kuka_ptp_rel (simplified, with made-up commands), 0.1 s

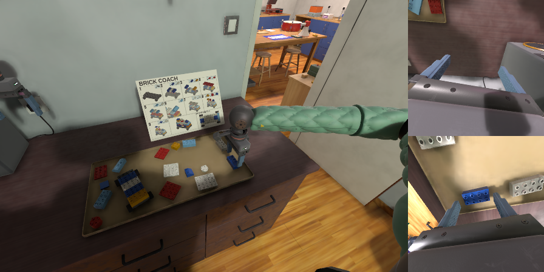R joints 76 60 -90 127 -103 84 -33, 598 -248 49, 0 0 -100, 98 19 0, 75. L joints 80 66 -67 96 -93 103 -151, 775 520 262, 0 0 -100, 0 100 0, 110. Torso joints 640. Camera 144 -16 607, 73 -16 -66, -21 -98 0

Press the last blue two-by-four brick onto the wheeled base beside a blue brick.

R: PTP_REL {A1 -0.38, A2 0.04, A3 -0.16, A4 -0.15, A5 -0.44, A6 -0.32, A7 -0.11}
